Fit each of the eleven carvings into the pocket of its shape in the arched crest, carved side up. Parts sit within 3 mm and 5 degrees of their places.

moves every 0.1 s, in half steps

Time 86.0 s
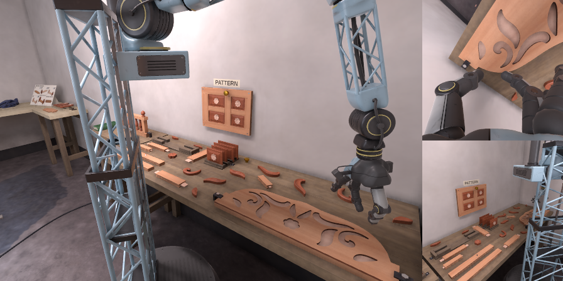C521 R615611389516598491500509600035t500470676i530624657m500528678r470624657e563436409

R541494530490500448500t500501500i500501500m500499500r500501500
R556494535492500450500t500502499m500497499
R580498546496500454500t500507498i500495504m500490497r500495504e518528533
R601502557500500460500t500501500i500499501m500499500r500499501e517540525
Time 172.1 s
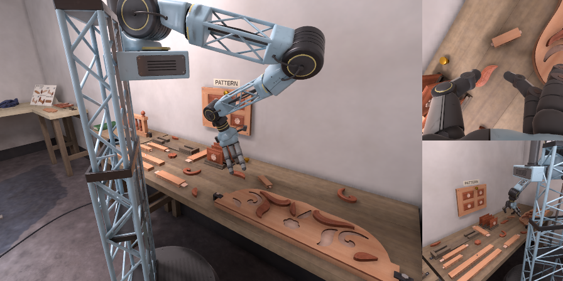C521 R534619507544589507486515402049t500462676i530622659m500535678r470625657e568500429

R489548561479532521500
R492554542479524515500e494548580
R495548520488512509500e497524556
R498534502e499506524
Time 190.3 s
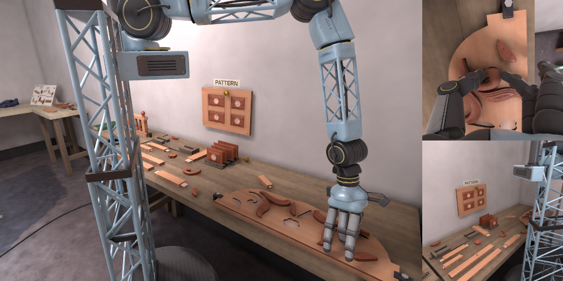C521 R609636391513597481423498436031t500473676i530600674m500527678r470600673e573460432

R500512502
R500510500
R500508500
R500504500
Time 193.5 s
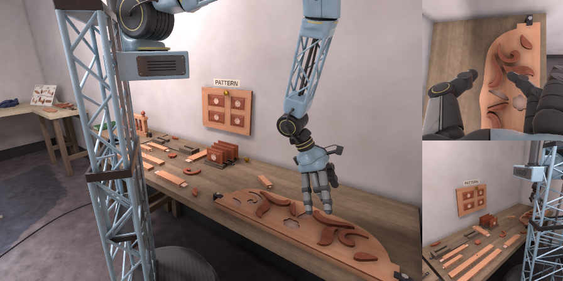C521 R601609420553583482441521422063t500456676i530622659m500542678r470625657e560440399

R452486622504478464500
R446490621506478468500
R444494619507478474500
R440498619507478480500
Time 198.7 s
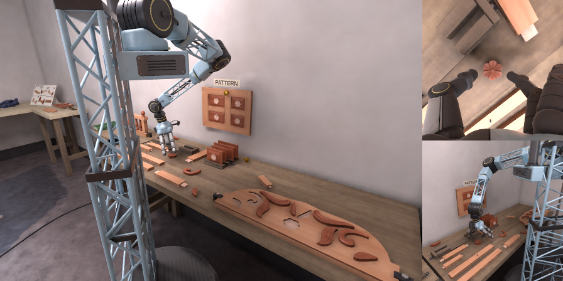C521 R434633582523597501510498401063t500456676i530622659m500542678r470625657e509497557

R500536498
R500546498
R500542498e484518503
R500530500e482502509
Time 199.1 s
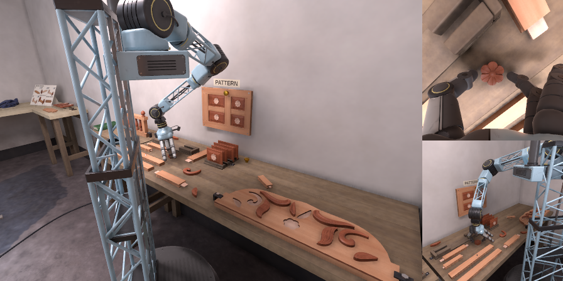C521 R434642582523597501511498401063t500456676i530622659m500542678r470625657e506502558

R500516502e486496509
hold
hold
hold
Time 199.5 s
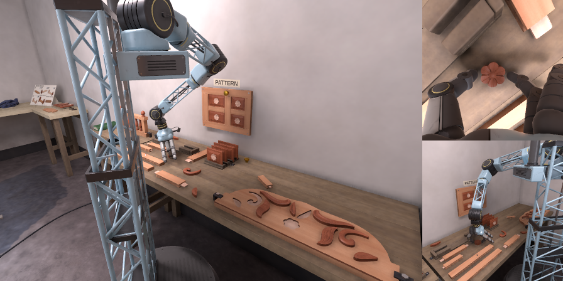C521 R434644582523597501511498401063t500456676i530622659m500542678r470625657e504502559

hold
Rt500503500i500503498m500497500
Rt500505500m500495500
Rt500505500m500495500
Rt500505500m500495500
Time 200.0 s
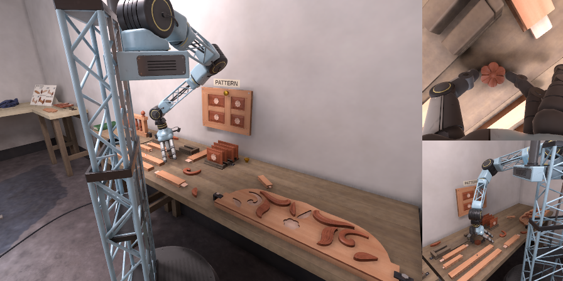C521 R434644582523597501511498401056t500459676i530624657m500538678r470625657e504502559

Rt500505500m500495500
Rt500505500m500494500
Rt500506500m500494500
Rt500502499m500497499
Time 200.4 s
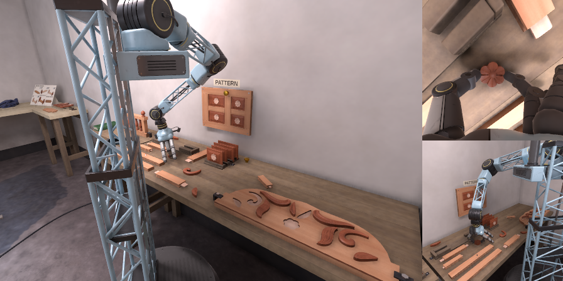C521 R434644582523597501511498401047t500463676i530625657m500534679r470625657e504502559

Rt500503499i500495504m500495498r500496503
Ri500493506r500494505
R500492498t500504499i500493506m500494499r500493506
R500474498i500494505r500492506
R500450500i500493505
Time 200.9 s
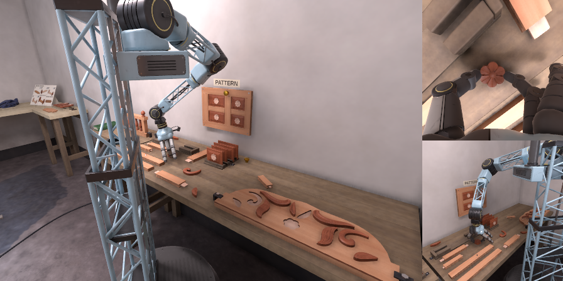C521 R434642581523597501511498401047t500463676i530618663m500534678r470618662e505500559

R502424500
R516412495504498502500i500496503r500497502
R543418484512494503500
R575430470520492505500
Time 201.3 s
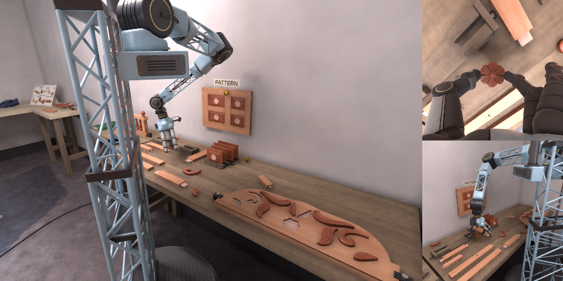C521 R438624580521598506513503401047t500463676i530612667m500534678r470612667e514486557

R600446459526492503500e607446433
R612460451528492501500
R614472447528490499500
R616478445526492495500
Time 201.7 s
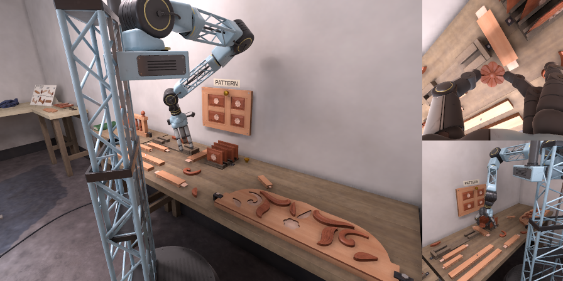C521 R461615571519594527520523405047t500463676i530611668m500534678r470612667e537476540

R613484441524494491500
R611488437519494487500
R609490433517494485500
R607492429513496483500
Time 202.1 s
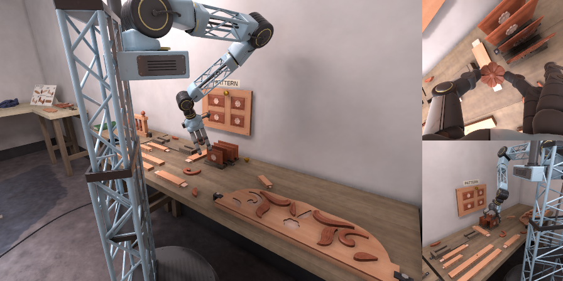C521 R485611558524587542527536411047t500463676i530611668m500534678r470611667e553472521

R605496425509498482500
R601498423505500480500
R596500419499502480500e526488449
R594500415495504480500e520484459
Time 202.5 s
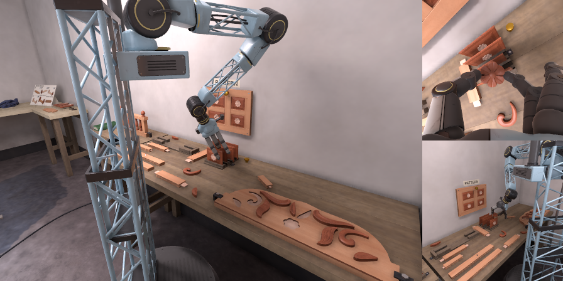C521 R508611541535582546532536412047t500463676i530611668m500534678r470611667e562469506

R590500414493506480500e518482463
R586500408491506480500
R584500404489506480500
R579500402487506483500e512488465
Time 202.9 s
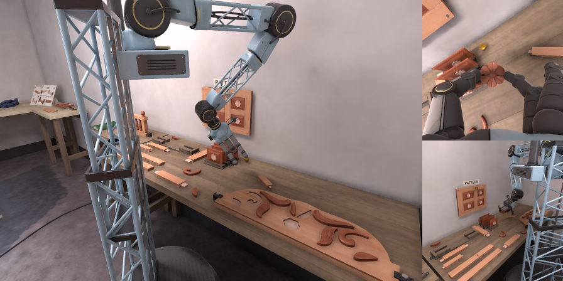C521 R527611521548578540534526410047t500463676i530611668m500534678r470611667e566466496

R575500400485506483500
R569500397483506485500
R565500393481508487500e510490465
R563500391479508489500e507488472
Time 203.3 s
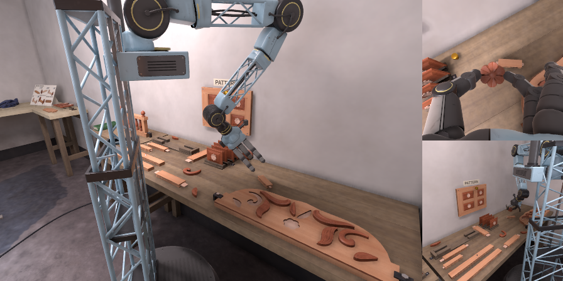C521 R543611498557577529532512406047t500463676i530611668m500534678r470611667e569463488

R559500391478508493500e507480470
R553502387476508499500e506472466
R551502383476508503500e506464466
R548502382478506509500e504456464
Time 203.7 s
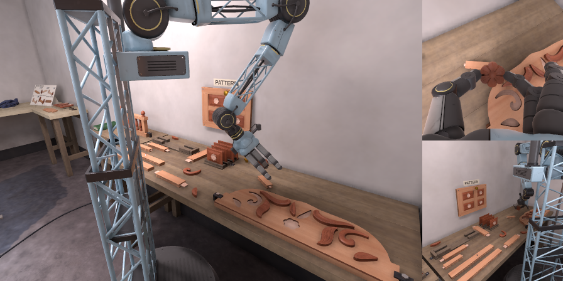C521 R555611474560579513528495404047t500463676i530611668m500534678r470611667e571457480

R545506382481504515500e504452456
R541508382483502521500e503446446
R536508380487502525500e503446430
R534512376491500526500e502452416
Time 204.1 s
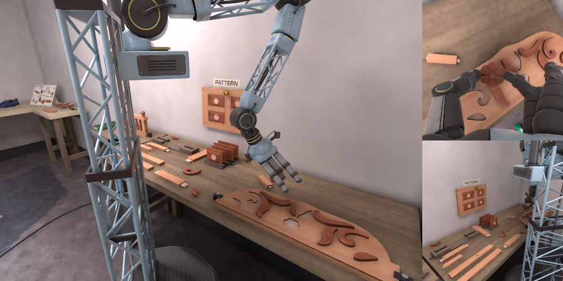C521 R564613448548587503528488405047t500463676i530611668m500534678r470611667e572447467

R530516376495498528500
R525520383499496530500e497468390
R521524397503494528500e495480392
R516532413505494524500e493500394
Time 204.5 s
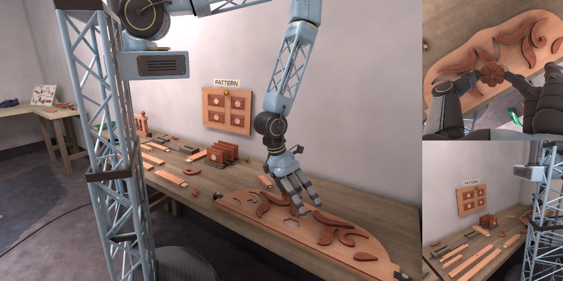C521 R569618423529595504533494406047t500463676i530611668m500534678r470611667e571441443

R509548440503496516500e496524412
R504562468500498508500
R502558490500500504500
R500544502
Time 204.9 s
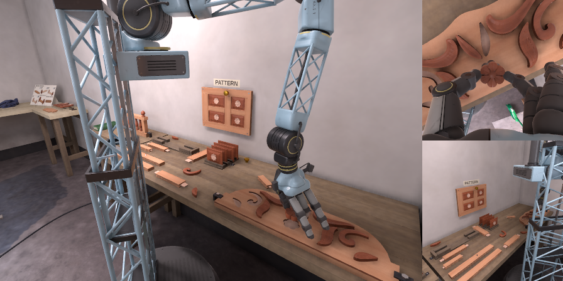C521 R570630414521598506535498406047t500463676i530611668m500534678r470611667e571450429

R498524502
R500508500
R500500500
hold
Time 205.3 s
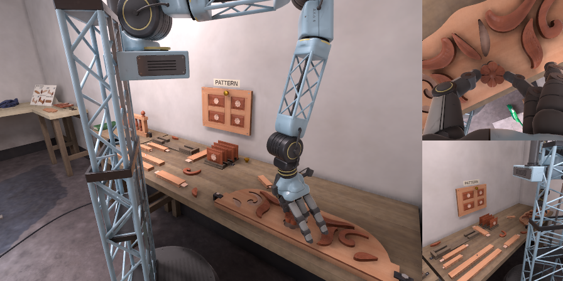C521 R570633414521598506535498406047t500463676i530611668m500534678r470611667e572453429

hold
hold
R498504502
R496510504
R496514502
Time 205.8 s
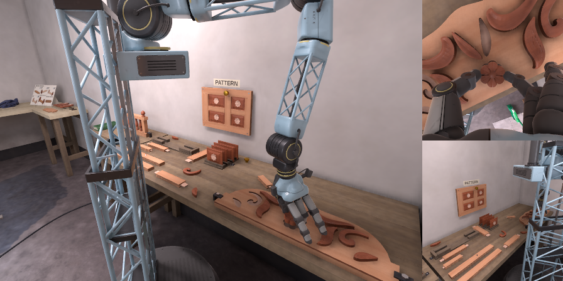C521 R570634414521598506535498406047t500463676i530611668m500534678r470611667e572454430

R498516500
R500514500
R502512500
R500508500
